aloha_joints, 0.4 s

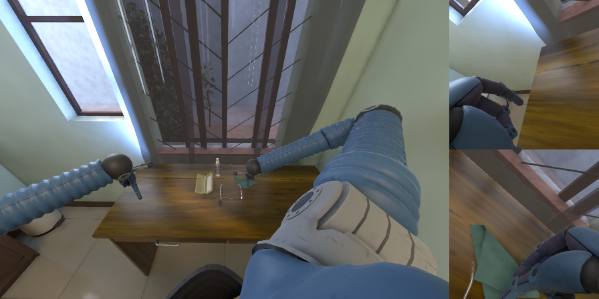R joints 21 93 -62 123 26 -62 114, 420 -629 36, -2 2 -100, 60 -80 -3, 6, tips 16 25 144, 15 60 142, 6 34 81, -9 31 71. L joints 80 22 -92 106 42 -85 88, 680 -86 211, 0 0 -100, -100 0 0, 85, tips 15 27 139, 15 -111 142, 6 -34 80, -8 -31 71. Torso joints 453. Camera 59 -67 767, 58 -57 -59, -70 -72 0
[1.399, 0.380, -1.604, 1.856, 0.741, -1.478, 1.531, 0.73, 0.015, 0.027, 0.139, 0.015, -0.111, 0.142, 0.006, -0.034, 0.080, -0.008, -0.031, 0.071, 0.363, 1.626, -1.084, 2.146, 0.453, -1.091, 1.982, 0.06, 0.016, 0.025, 0.144, 0.015, 0.060, 0.142, 0.006, 0.034, 0.081, -0.009, 0.031, 0.071, 0.453]

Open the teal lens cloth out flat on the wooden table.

[1.399, 0.380, -1.604, 1.856, 0.740, -1.479, 1.531, 0.73, 0.015, 0.027, 0.139, 0.015, -0.111, 0.142, 0.007, -0.034, 0.080, -0.008, -0.031, 0.070, 0.356, 1.581, -1.086, 2.152, 0.430, -1.139, 2.005, 0.05, 0.015, 0.023, 0.144, 0.014, 0.060, 0.142, 0.006, 0.035, 0.081, -0.009, 0.031, 0.071, 0.453]
